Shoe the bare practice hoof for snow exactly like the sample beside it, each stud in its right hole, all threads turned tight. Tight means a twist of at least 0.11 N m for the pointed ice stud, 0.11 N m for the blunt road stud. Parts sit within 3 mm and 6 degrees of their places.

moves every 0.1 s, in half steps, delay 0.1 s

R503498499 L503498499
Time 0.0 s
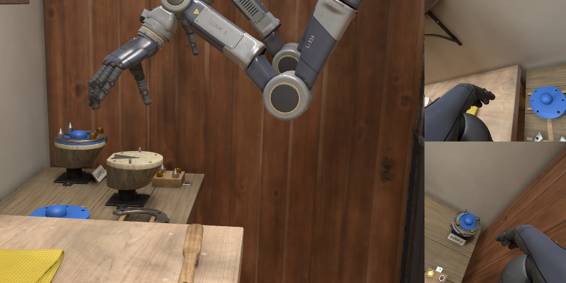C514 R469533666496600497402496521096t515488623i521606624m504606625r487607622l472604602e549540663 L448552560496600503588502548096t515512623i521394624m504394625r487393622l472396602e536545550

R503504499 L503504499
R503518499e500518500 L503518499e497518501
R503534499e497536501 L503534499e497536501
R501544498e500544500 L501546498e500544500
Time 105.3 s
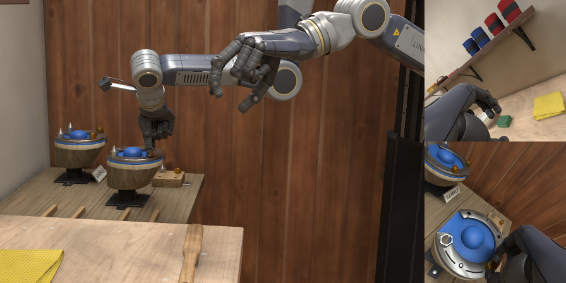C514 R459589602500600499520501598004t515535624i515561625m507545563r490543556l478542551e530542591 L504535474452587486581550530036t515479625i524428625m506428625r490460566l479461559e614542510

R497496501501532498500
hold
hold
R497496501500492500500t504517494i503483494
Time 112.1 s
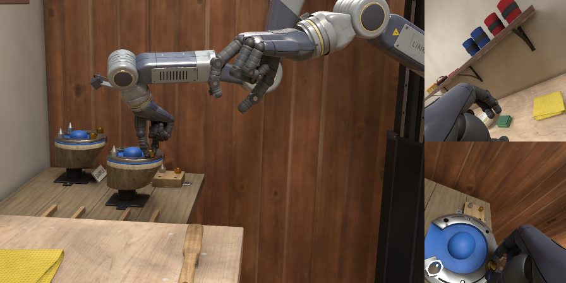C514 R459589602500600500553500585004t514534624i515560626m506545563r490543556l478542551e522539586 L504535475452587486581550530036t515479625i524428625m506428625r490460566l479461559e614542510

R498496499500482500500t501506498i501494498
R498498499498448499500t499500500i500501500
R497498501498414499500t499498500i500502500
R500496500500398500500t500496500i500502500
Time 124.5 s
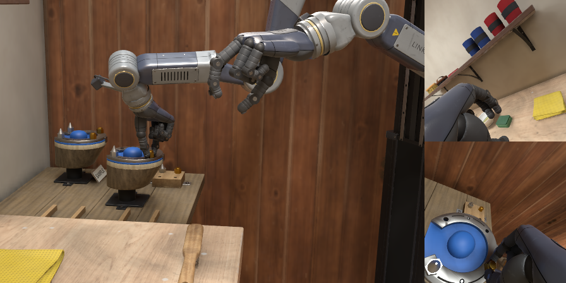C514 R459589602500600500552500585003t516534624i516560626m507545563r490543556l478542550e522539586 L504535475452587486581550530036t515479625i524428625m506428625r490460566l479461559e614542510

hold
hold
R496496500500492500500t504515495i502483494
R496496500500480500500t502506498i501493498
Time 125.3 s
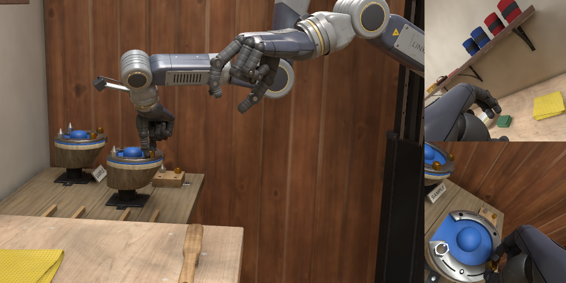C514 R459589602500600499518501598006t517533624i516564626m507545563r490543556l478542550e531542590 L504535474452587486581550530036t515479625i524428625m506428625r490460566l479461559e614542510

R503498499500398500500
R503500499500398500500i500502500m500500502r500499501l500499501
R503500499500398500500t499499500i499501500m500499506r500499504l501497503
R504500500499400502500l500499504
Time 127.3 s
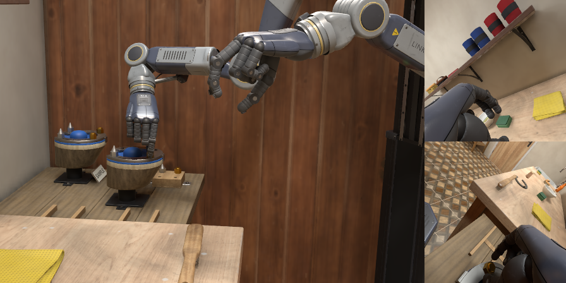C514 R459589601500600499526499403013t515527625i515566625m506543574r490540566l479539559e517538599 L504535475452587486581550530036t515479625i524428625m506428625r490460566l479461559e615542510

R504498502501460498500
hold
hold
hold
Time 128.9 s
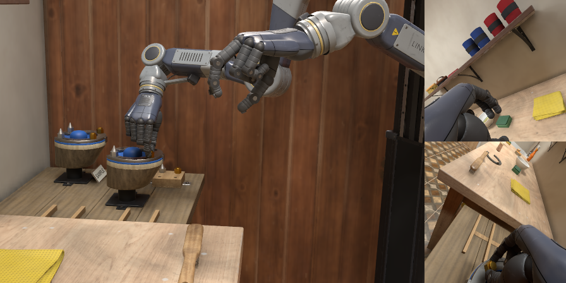C514 R459589602501600500469500405002t514534624i516560625m507544570r490540562l479540555e531543596 L504535475452587486581550530036t515479625i524428625m506428625r490460566l479461559e615542510

R502500496502596501500
R502500496500592500500m500500497r500501497l500500498
R502498496499586502500
R502498496499582502500m500500497r500501498l500501498
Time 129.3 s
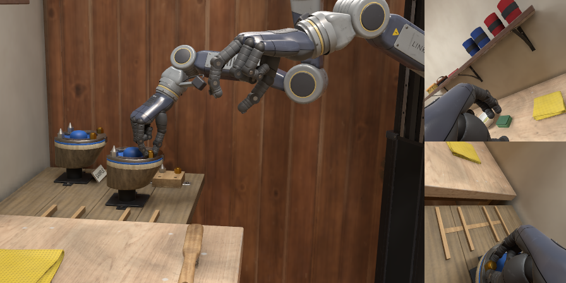C514 R459589602501600500414501450002t514535624i516560625m507544567r490541559l479540553e553545598 L504535475452587486581550530036t515479625i524428625m506428625r490460566l479461559e614542510

R501498494500578500500
R501498494502576501500
R500498496502574501500t508536481m500501498r500501499l500501499
R500498496502576501500
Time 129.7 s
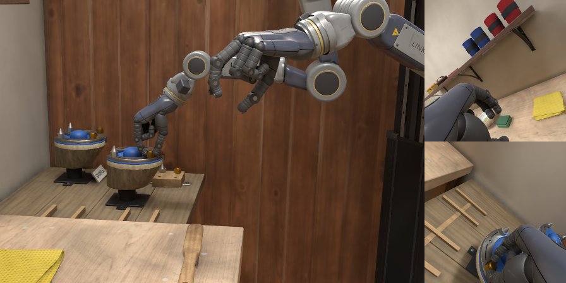C514 R459589602501600500400501508002t513535624i516560625m507544564r490541557l478541551e562544603 L504535475452587486581550530036t515479625i524428625m506428625r490460566l479461559e614542510

R500498496502580501500
R500498496500576500500
R499498497500568500500
R499498497503560499500
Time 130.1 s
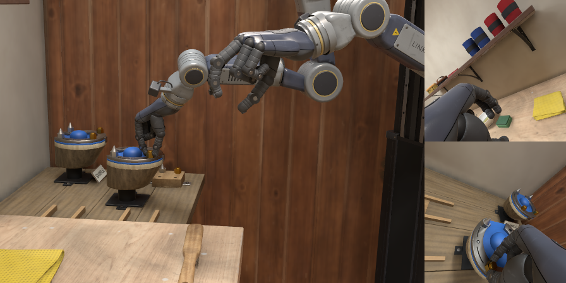C514 R459589602500600499421501562002t511535624i516560625m507545562r490542556l478542551e557545602 L504535475452587486581550530036t515479625i524428625m506428625r490460566l479461559e614542510

R499498497501554498500t513536482r499501500
R501496498500548500500
R501496498500544500500
R501498498501538498500t516536482
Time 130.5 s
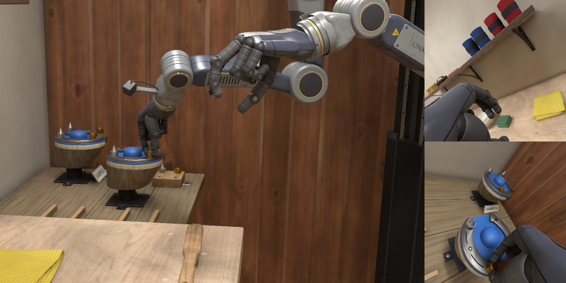C514 R459589602499600499453500588002t508535623i517560625m507545562r490543556l478542551e548545598 L504535475452587486581550530036t515479625i524428625m506428625r490460566l479461559e614542510

R501496498501534498500
R501496498501522498500t519536482i506468483
hold
hold
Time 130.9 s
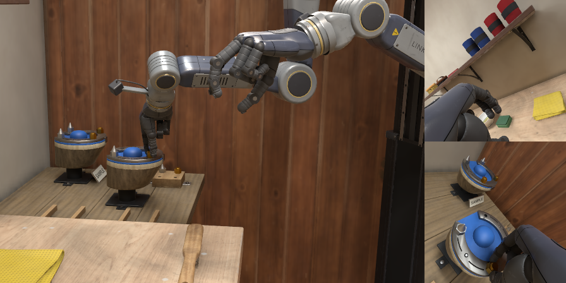C514 R458589602500600500475500597002t507536623i517559625m507545562r490543556l478542551e542545595 L504535475452587486581550530036t515479625i524428625m506428625r490460566l479461559e614542510

Rt513523491i503479491
Rt502504499i500496499
Rt500499500i500501500
Rt500498500i500502500
Rt501497500i500503500
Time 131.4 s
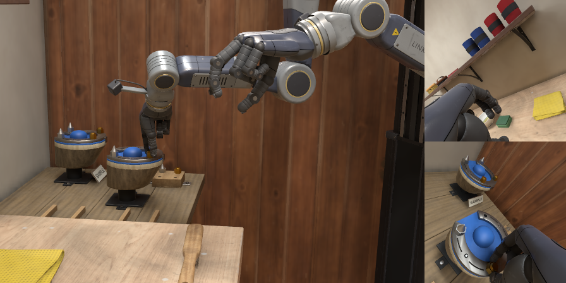C514 R458589602500600500476500597004t506534623i517561625m507545562r490543556l478542551e541545595 L504535475452587486581550530036t515479625i524428625m506428625r490460566l479461559e615542510

Rt503492500i500506500m500499502r500499501l500499501
Rt506491501i499508500m500499506r500500503l501497503
Rt507494501i499507500m500499508r500499504l501498505
Ri499501500m500499507l500499503
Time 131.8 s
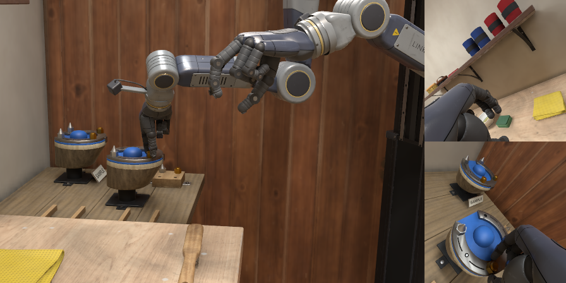C514 R458589602500600500476500597014t509527624i516568625m507544565r490542557l478541552e541545595 L504535475452587486581550530036t515479625i524428625m506428625r490460566l479461559e615542510

Rt503500500m499500506r500497504l500501504
R504490502r500498504l501499504
R503466504t501501500l501499504
R502452517500498500500m500500501r500500502
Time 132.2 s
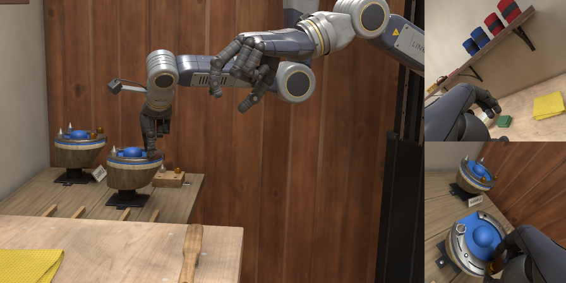C514 R458588602500600500476500597016t514525624i516569625m506543573r490540563l478540557e541545595 L504535475452587486581550530036t515479625i524428625m506428625r490460566l479461559e615542510

R505462547500488500500r500500502
R507480578500478500500
R506490598499472502500
R508496607499468502500
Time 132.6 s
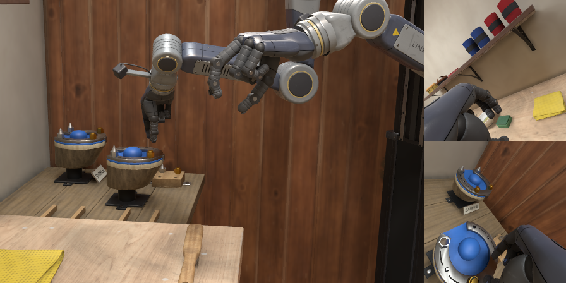C514 R459581612501600500467500595016t514526624i516569625m506543574r490540565l479539559e545545597 L504535474452587486581550530036t515479625i524428625m506428625r490460566l479461559e615542510

R508498610500468500500
R506504607500468500500
R505520599502468501500
R507538587502468501500
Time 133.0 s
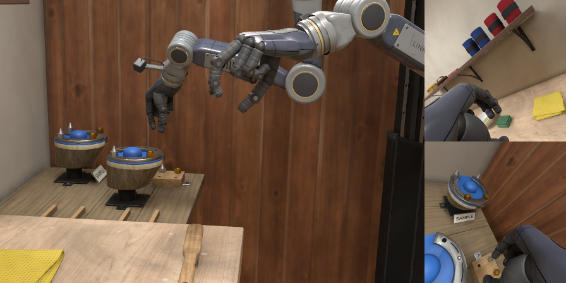C514 R460580635501600499446501584015t514526624i516569625m506543574r490540566l479539559e550545598 L504535475452587486581550530036t515479625i524428625m506428625r490460566l479461559e614542510

R506554571502470501500
R504568554499472502500
R504576540499474502500
R504572531502476501500
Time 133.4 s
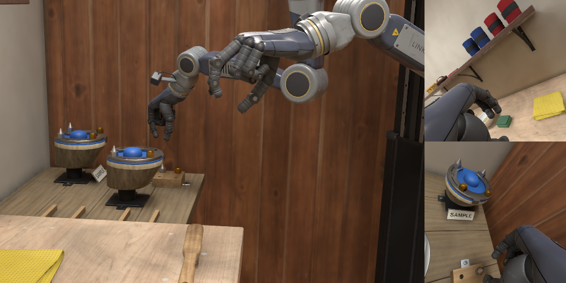C514 R461592652501600499428501569015t514526624i516569625m506543574r490540566l479539559e549545597 L504535475452587486581550530036t515479625i524428625m506428625r490460566l479461559e614542510

R502558521502482501500
R502538514499488502500
R502516505
hold
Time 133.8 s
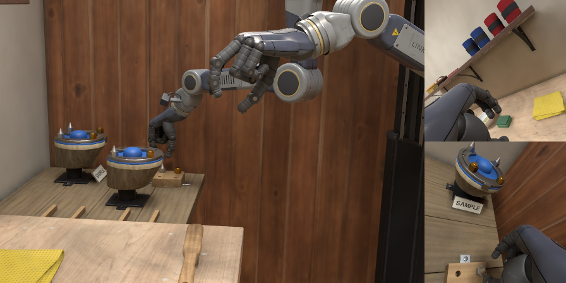C514 R461605657500600500419500558015t514526624i516569625m506543574r490540566l479539559e545545597 L504535475452587486581550530036t515479625i524428625m506428625r490460566l479461559e614542510

hold
R503500499
R503508499
R501528498503498499500
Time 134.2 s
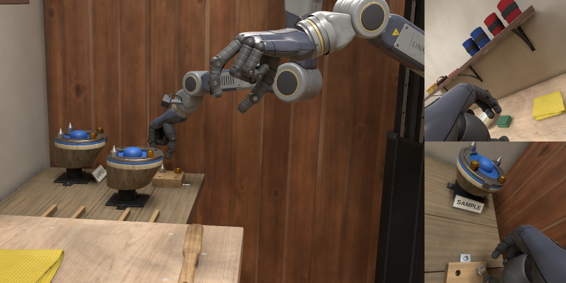C514 R461605658500600500418500558015t514526624i516569625m506543574r490540566l479539559e545545597 L504535475452587486581550530036t515479625i524428625m506428625r490460566l479461559e614542510

R500542500
R500542500
R502530501
R504514500
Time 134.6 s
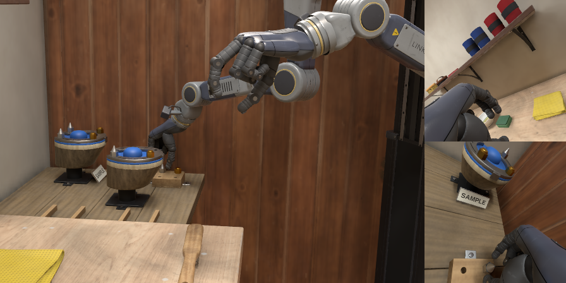C514 R461613657500600501418500557015t514526624i516569625m506543574r490540566l479539559e543545598 L504535475452587486581550530036t515479625i524428625m506428625r490460566l479461559e614542510

hold
hold
hold
Rt501504500i500496500
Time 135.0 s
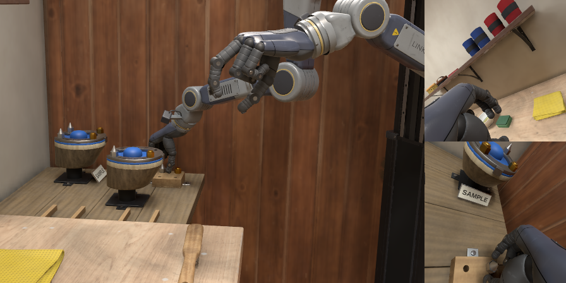C514 R461615658500600501418500557015t515526624i516569625m506543574r490540566l479539559e543545598 L504535475452587486581550530036t515479625i524428625m506428625r490460566l479461559e614542510

hold
Rt500504500i499496500
Rt500504500i500495500
R502500501i500495500
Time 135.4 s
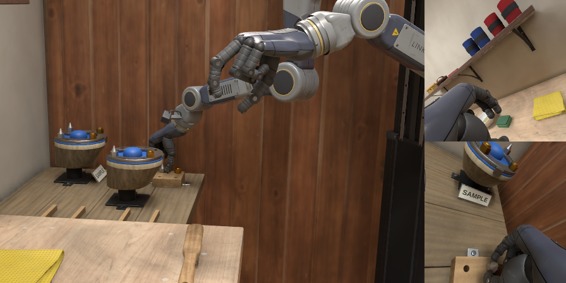C514 R461615657500600501418500557010t515530624i515565625m506543574r490540566l479539559e543545598 L504535475452587486581550530036t515479625i524428625m506428625r490460566l479461559e614542510

Rt500503500i500494500
Rt500504500i501494500
Ri500499499
Rt500504499i501493498
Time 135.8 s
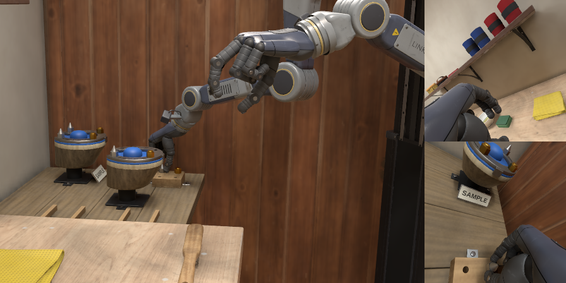C514 R461615658500600501418500557005t515532625i515562626m506543574r490540566l479539559e543545598 L504535475452587486581550530036t515479625i524428625m506428625r490460566l479461559e614542510

Rt501510497i502487496m500500497r500501498l500501498
Rt501515494i503480493r500500497l501500497
R503500499t502516494i503482493m500500497r500500497l501501497
R503492499t502517494i503482493m500500497r500500497l501501497
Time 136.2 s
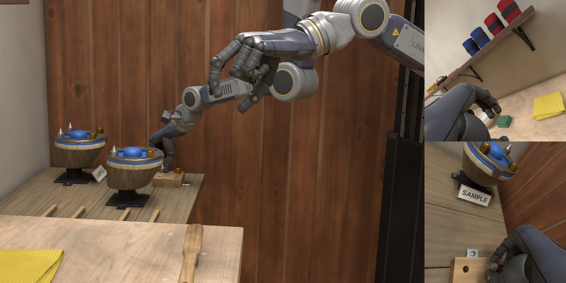C514 R461615658500600501418500557003t515533624i516560625m506543572r490540563l479539557e543545598 L504535475452587486581550530036t515479625i524428625m506428625r490460566l479461559e614542510

R503476499i503483494m500500497r500500497
R501460498500498500500m500500497r500500497l500500498
R497458494499490502500m500500497r500501497l500500498
R493458487499480502500
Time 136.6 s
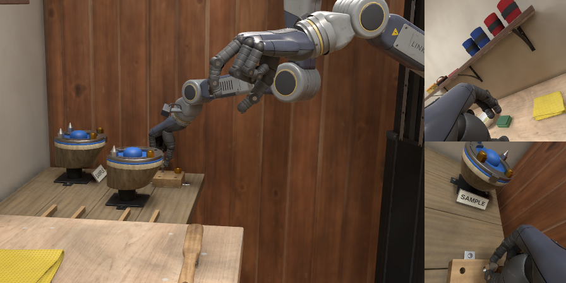C514 R461609657500600501417500556003t515533624i516560625m506544568r490540560l479540554e544545598 L504535475452587486581550530036t515479625i524428625m506428625r490460566l479461559e614542510

R490454481500472500500m500500497r500501498l500501498
R485450477500466500500
R483448476500464500500m500500497r500501498l500501498
R486448475500464500500
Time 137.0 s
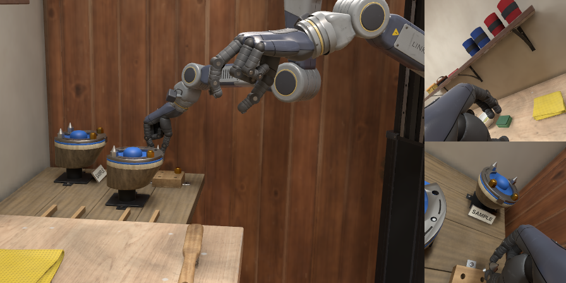C514 R458599653500600501407500536003t515533624i516560625m506544565r490541557l478541552e544545598 L504535475452587486581550530036t515479625i524428625m506428625r490460566l479461559e614542510

R488450476498462499500
R488450476498462499500m500501499r500502499
R486448475500464500500
R484452474500464500500
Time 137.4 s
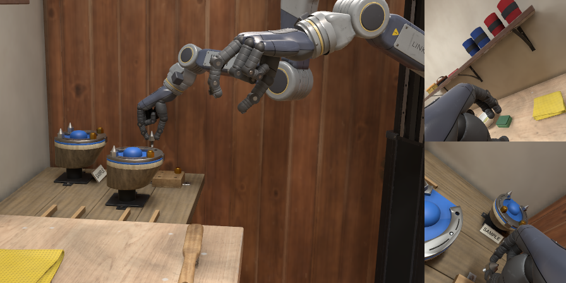C514 R455588647500600501400500508004t515533624i516560625m506544563r490543556l478542551e540545599 L504535475452587486581550530036t515479625i524428625m506428625r490460566l479461559e614542510

R483458471500462500500
R481464468500462500500
R480472465498464499500
R478480459498464499500
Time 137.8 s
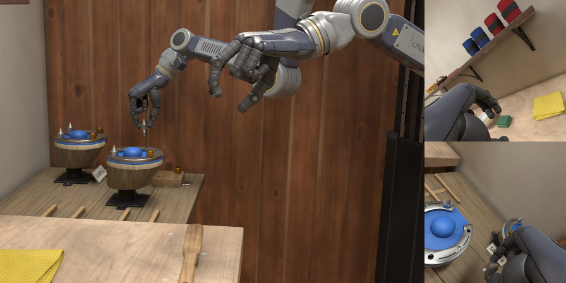C514 R450580640500600501402500479004t515533624i516560625m506545563r490543556l478542551e533544601 L504535475452587486581550530036t515479625i524428625m506428625r490460566l479461559e614542510

R476486456500464500500
R472492454500464500500
R471498451498464499500
R472502454498464499500
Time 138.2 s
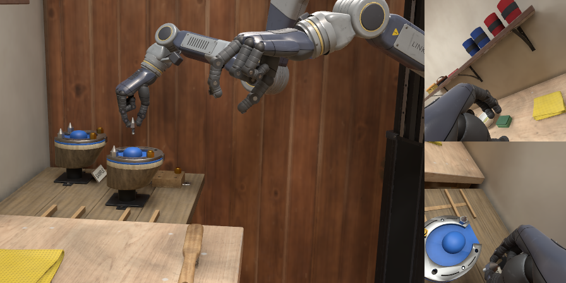C514 R444577631500600501412501453004t515533624i516560625m506545563r490543556l478542551e526542602 L504535475452587486581550530036t515479625i524428625m506428625r490460566l479461559e614542510

R477508461499466502500
R486512470499470502500
R495514484500478500500
R500512496500486500500
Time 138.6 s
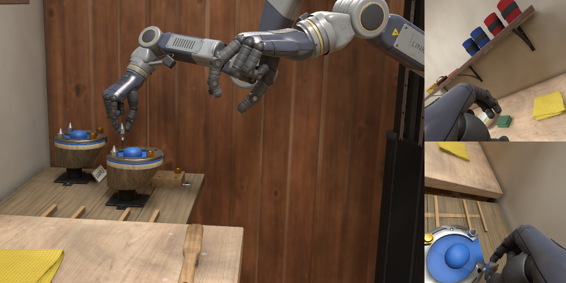C514 R439580623500600500426500432004t515533624i516560625m506545563r490543556l478542551e520539604 L504535475452587486581550530036t515479625i524428625m506428625r490460566l479461559e615542510

R503508499
hold
hold
R503504499499500502500
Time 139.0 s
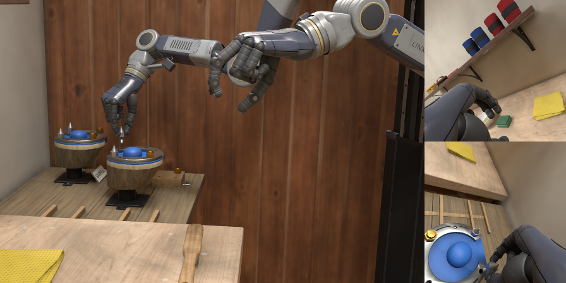C514 R439582623500600500429500429004t515533624i516560625m506545563r490543556l478542551e519539605 L504535475452587486581550530036t515479625i524428625m506428625r490460566l479461559e615542510

R503510499t503518494
R504512500
R504510500
R503510499
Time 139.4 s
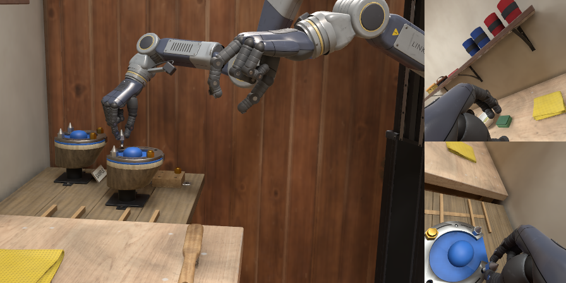C514 R439584623500600500429500429004t516533624i516560626m506545563r490543556l478542551e519539605 L504535475452587486581550530036t515479625i524428625m506428625r490460566l479461559e615542510

R502508501
hold
hold
R501498498502500501500
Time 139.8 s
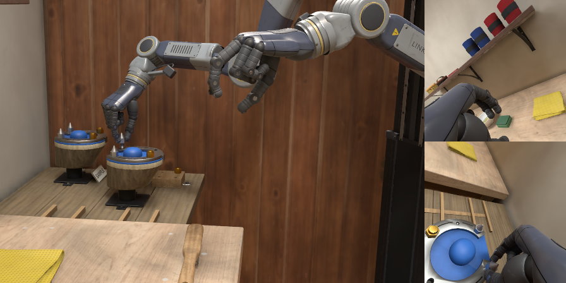C514 R439586623500600500429500429004t516533624i516560626m506545563r490543556l478542551e520539605 L504535475452587486581550530036t515479625i524428625m506428625r490460566l479461559e615542510

hold
hold
R504500500
R504504500
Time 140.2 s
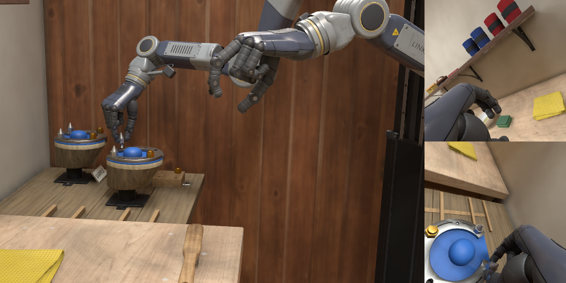C514 R438586623500600500429500429004t516533624i516560626m506545563r490543556l478542551e520539605 L504535475452587486581550530036t515479625i524428625m506428625r490460566l479461559e615542510

R504506500
R503506499
R503504499
hold
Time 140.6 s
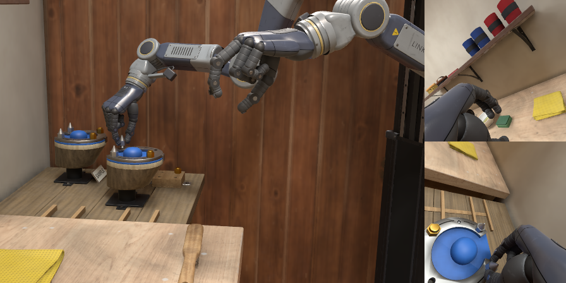C514 R439587623500600500429500429004t516533624i516560626m506545563r490543556l478542551e520539605 L504535475452587486581550530036t515479625i524428625m506428625r490460566l479461559e615542510

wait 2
R502500501
R502504501499508502500
R500502500500546500500
R501500498500584500500
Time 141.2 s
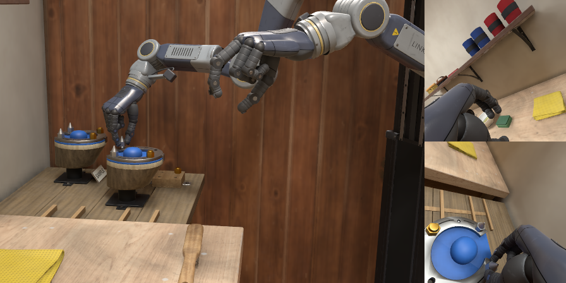C514 R439588623499600500428499431004t516533624i516560625m506545563r490543556l478542551e521540604 L504535475452587486581550530036t515479625i524428625m506428625r490460566l479461559e615542510

R501500498500600500500
R501500498500600500500e560514459
R500500500499594502500e539506455
R500500500499590502500e522500457
